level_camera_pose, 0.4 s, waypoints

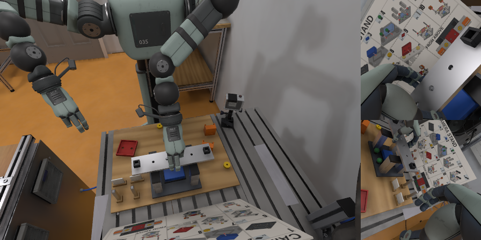R -305 413 353, -1 100 0, 67 1 -74, 44, tips 12 11 105, 20 68 106, 6 68 105, -8 34 55. L -26 497 281, 2 100 -1, -21 1 98, 52, tips 13 -9 105, 20 -74 106, 5 -74 106, -9 -36 47. Base. Camera 635, 0 75 66, 100 0 0
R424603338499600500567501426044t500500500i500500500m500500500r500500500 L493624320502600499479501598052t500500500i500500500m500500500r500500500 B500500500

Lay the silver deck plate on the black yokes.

R424603338499600500567501426045 L494626320502600499479501598038t502471494i499514499m500515498
